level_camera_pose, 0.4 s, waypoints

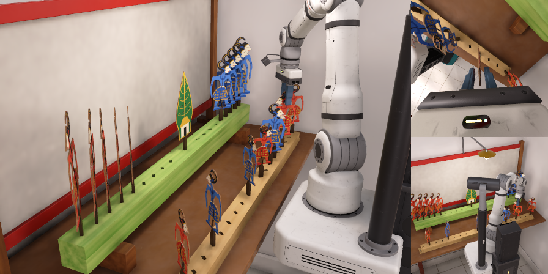R 291 447 1445, -1 100 -1, -28 0 96, 22. Base. Camera 1468, 0 38 93, 100 0 0
R573612611499600499472500596022 B500500500

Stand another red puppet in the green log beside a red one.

R573612611499600499472500596000
